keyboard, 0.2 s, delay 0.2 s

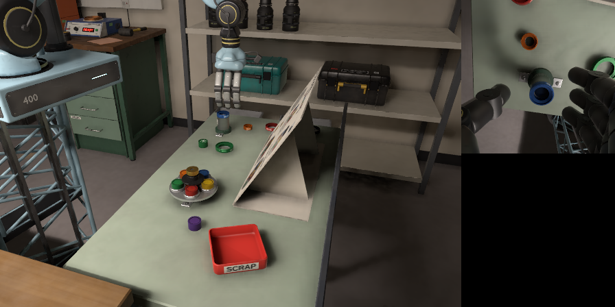R 0 423 1161, 0 100 -1, -19 -1 -98, 79, tips 0 -49 176, 30 47 178, 0 53 178, -30 47 178. Camera 553, 0 49 87, 100 1 0

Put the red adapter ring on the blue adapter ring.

> d40 f1 w2 q22 x1 middle 0 -3 0
